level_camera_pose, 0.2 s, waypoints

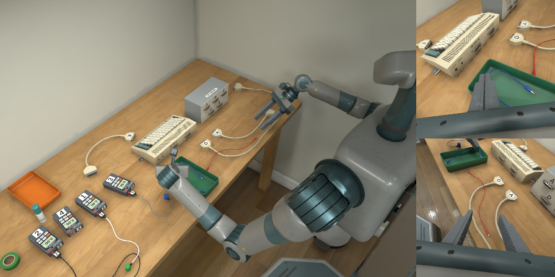R 242 1051 1175, -67 71 -21, -29 0 96, 61. L -138 1120 966, 0 65 76, 100 0 0, 1. Base. Camera 1181, 0 70 71, 100 0 0
R560763544433571479471500596061 L465780492500565576600500500001 B500500500

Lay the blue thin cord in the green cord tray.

L465783492500565576600500500000
